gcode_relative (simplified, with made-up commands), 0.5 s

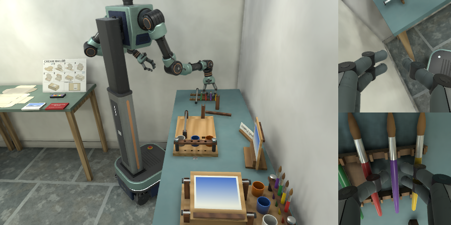R 495 -312 27, 3 -18 -98, 65 -74 15, 18, tips 0 -18 145, 12 17 147, -12 17 147. L 284 154 191, 44 -57 -70, -90 -27 -34, 22, tips 0 20 146, 12 -19 147, -12 -19 146. Base. Camera -733 -1390 767, 53 70 -48, 78 -63 -6

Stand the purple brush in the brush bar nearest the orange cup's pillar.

T1 G91 G1 X0.0 Y0.0 Z0.0 A0.0 B0.0 C0.0 S0.0
T1 M100 (thumb) 0.0 1.1 -0.7
T1 M100 (index) 0.0 -1.2 -0.8
T1 M100 (middle) 0.0 -2.2 -0.5
T2 G91 G1 X0.0 Y0.0 Z0.0 A0.0 B0.0 C0.0 S21.6
